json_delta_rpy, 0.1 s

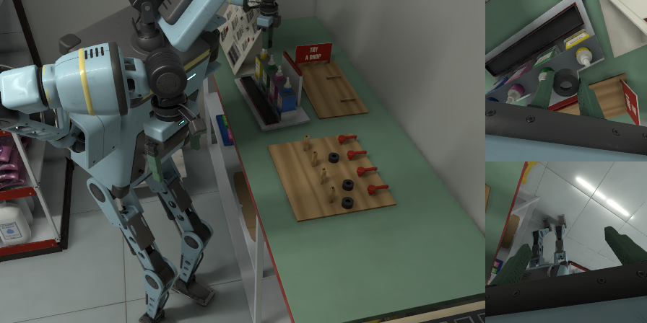R 356 -244 429, 0 0 -100, 0 -100 0, 110. L 35 651 208, 1 -1 -100, -15 99 -2, 34. Base. Camera 888 -787 1091, -42 62 -67, 83 56 0

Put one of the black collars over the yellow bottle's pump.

{"left": {"position": {"x": -7.6, "y": 6.2, "z": -0.7}, "rotation": {"roll": 0.0, "pitch": 0.0, "yaw": 3.8}, "grip": 0.00}}
